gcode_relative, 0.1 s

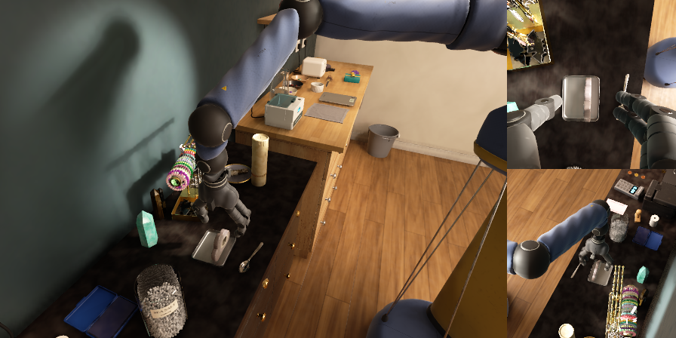R 846 -356 916, -12 -14 -98, -75 66 0, 92, tips 0 -63 177, 15 52 178, -15 51 178. Camera 1010 261 1540, -32 -77 -56, -93 37 3

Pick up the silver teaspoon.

G91 G1 X-5.5 Y1.1 Z5.2 A0.7 B-0.6 C-0.5 S72.9
M100 (thumb) 0.0 3.0 0.0
M100 (index) 0.0 -3.7 -5.7
M100 (middle) 0.0 -4.3 -5.9
